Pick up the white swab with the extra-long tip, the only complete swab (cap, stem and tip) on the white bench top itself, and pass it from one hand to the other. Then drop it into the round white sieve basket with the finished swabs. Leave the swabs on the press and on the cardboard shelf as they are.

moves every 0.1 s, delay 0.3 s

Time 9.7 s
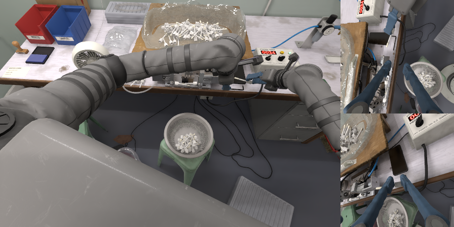C558 R590647387475570567591541491019e619603260 L559634371532587538493542410035e456594346

R478496489502492505500
hold
hold
hold
hold
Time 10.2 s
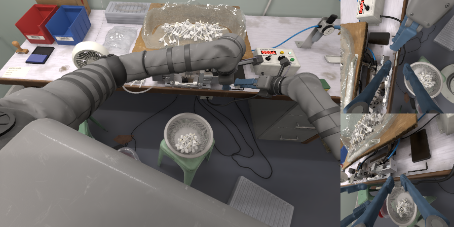C558 R575645379456564563586550509018e620605256 L559634371532587538493542410035e456594346

L503509504500500500493
L506518508500500500490
L508524510
L509524510500500500488
L507519508
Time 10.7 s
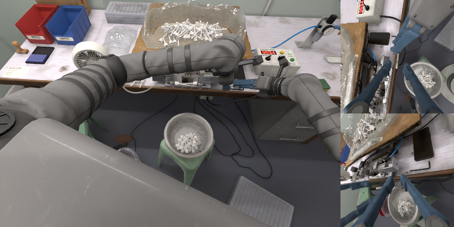C558 R575645379455563563586551510018e620605256 L560636372532587538493542410035e457595346

L505514506500500500494
L503509504
hold
L501503501
hold
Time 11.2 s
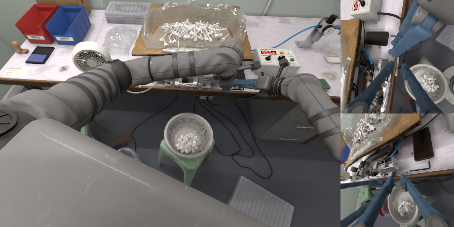C558 R575645379455563563586551510018e620605256 L563644376532587538493542409020e459598344

hold
L500500500500500500480
hold
hold
hold
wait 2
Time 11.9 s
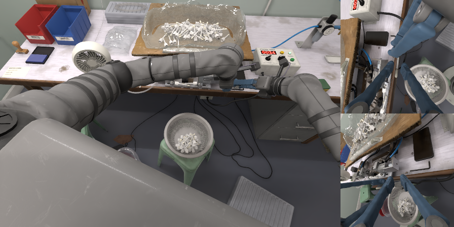C558 R575645379455563563586551510018e620605256 L563644376532587538493542410020e460598344

hold
hold
R500500500500500500510
hold
hold
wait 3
